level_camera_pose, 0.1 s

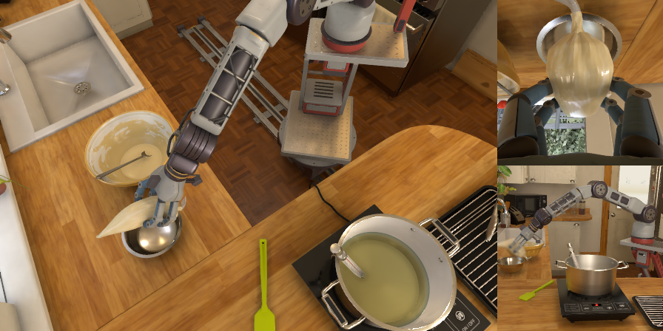R -295 728 304, -59 73 -33, 49 0 -87, 57, tips 18 -38 147, 18 35 147, -18 32 147, -18 -33 147. Base. Camera 875, -5 86 51, 100 5 0
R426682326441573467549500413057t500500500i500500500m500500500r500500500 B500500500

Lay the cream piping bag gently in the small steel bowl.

R425682325442572463553499415042t500504500i500496499m500496499r500504499
